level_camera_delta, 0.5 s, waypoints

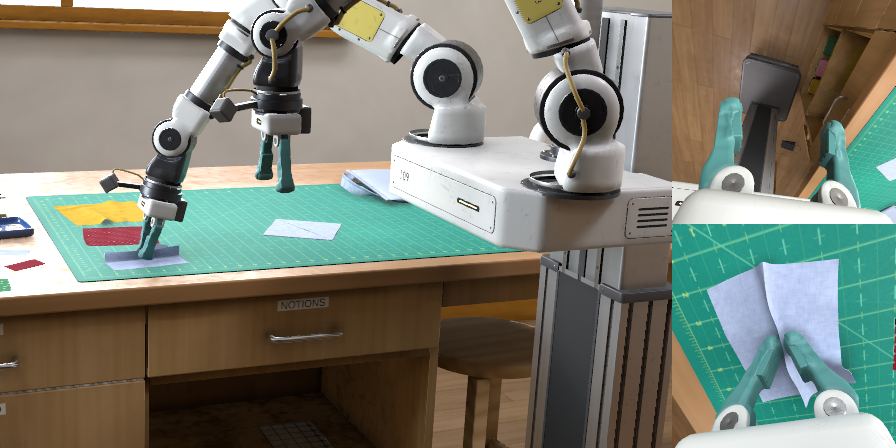R -294 494 1790, -23 97 -9, -40 0 92, 2. L -70 301 1490, 0 100 0, -38 0 92, 72. Camera 511, 1 24 97, 100 -4 0

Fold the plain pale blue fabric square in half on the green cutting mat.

R497477508504500501498 L499500500500500500500
